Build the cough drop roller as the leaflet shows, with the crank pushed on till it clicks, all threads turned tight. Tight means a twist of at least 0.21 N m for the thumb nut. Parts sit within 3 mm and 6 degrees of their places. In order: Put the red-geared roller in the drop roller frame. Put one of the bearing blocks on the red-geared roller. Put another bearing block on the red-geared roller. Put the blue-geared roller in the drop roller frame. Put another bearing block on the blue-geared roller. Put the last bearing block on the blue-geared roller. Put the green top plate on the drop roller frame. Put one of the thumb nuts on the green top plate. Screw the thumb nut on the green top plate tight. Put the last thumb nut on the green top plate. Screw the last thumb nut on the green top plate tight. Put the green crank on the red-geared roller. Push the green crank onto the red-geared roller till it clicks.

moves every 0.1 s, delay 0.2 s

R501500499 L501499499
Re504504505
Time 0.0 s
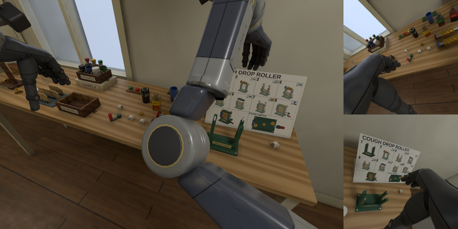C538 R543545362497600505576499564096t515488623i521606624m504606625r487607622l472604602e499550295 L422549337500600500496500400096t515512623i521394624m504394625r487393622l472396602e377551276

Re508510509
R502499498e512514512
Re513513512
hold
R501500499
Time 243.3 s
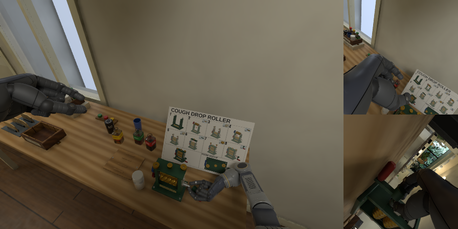C538 R518670338407510534469523408013t515532624i524561626m507561625r490541562l479540557e564627276 L449544319573557538547500412019t515477624i515430626m506456574r490460566l479461559e375575270

hold
R500500499r500500502
Rl500499501
Rr500499501
Rt500495500i500505500m500506500
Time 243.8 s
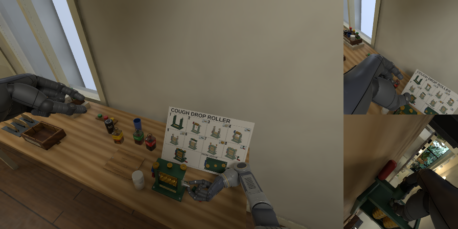C538 R518670338407510534469523408013t515532624i524561626m507561625r490541565l478540558e563627276 L449544319572557538547500412019t515477624i515430626m506456574r490460566l479461559e375575271

Rt500487500i500513500m500513500r500499501
hold
hold
hold
hold
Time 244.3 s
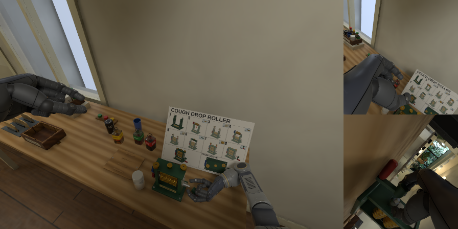C538 R518670338407510534469523408038t515520624i524573626m507573625r490540566l478539559e563627276 L449544319572557538547500412019t515477624i515430626m506456574r490460566l479461559e375575271

hold
hold
hold
hold
R501499499500501500500
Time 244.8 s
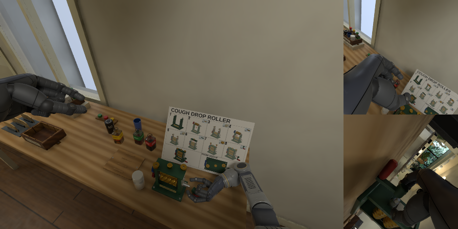C538 R518670338407510534469523408039t515520624i524574626m507573625r490540566l478539559e563627276 L449544319572557538547500412019t515477624i515430626m506456574r490460566l479461559e375575270

R501500498501504499500
R502500496502508497500
R503500494503512495500
R503501494504514494500
R504501494505515494500
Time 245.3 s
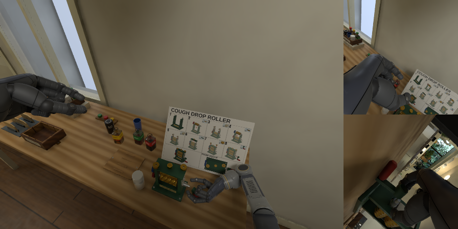C538 R518670337410512542462526411039t515520624i524574626m507573625r490540566l478539559e561632266 L449544319572557538547500412019t515477624i515430626m506456574r490460566l479461559e375575270

R504501494504517494500
R505502493503517494500
R505503493503517495500
R504502494502515496500
R504502495501512497500
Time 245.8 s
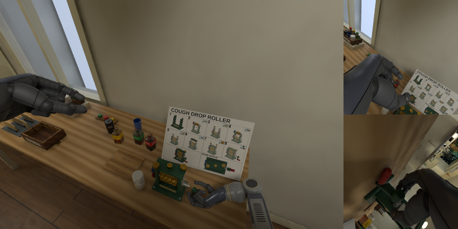C538 R522671335432518571439539431039t515520624i524574626m507573625r490540566l478539559e553637246 L449544319572557538547500412019t515477624i515430626m506456574r490460566l479461559e375575271

R503501496501508498500
R502501497501505499500
R502500499501503499500
R501500499
hold
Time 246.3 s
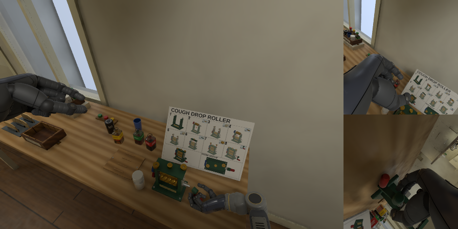C538 R523672334444520580431542441039t515520624i524574626m507573625r490540566l478539559e549637238 L449544319573557538547500412019t515477624i515430626m506456574r490460566l479461559e375575271

hold
hold
hold
R501500499
R502500499
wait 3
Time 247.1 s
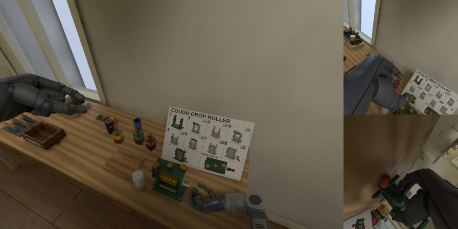C538 R524672334444520580431543442039t515520624i524574626m507573625r490540566l478539559e549637237 L449544319572557538547500412019t515477624i515430626m506456574r490460566l479461559e375575271

R501499498
R501499496
hold
hold
hold
Rt500509500i500491500m500492500
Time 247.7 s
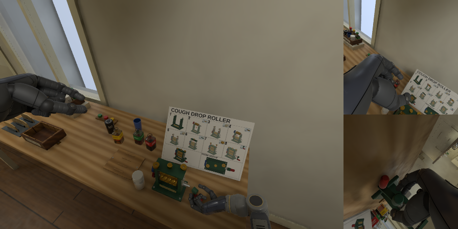C538 R524672334444520580431543442039t515520624i524574626m507573625r490540566l478539559e548637237 L449544319572557538547500412019t515477624i515430626m506456574r490460566l479461559e375575271

Rt501506499i499496499m499497499l501500500
Rt502525493i498487497m499488496r500501498l501500499
Rt500503500i500495500m500495500r501500500l501500500
Rt499495502i501501501m500498502
Rt501508498i499495498m500497499r500499500
Rt504536484i497481493m499483492r499500497l500500498
